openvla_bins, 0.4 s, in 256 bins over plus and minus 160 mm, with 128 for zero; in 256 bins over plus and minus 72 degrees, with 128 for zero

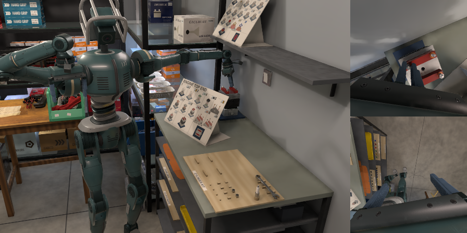R -415 -81 1247, -1 92 40, -82 22 -53, 110. L 381 -214 2128, 24 93 27, -36 35 -86, 12. Base. Camera 842, 1 -92 -40

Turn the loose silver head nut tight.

128 128 128 128 128 128 255 128 128 128 128 140 132 22 128 128 128
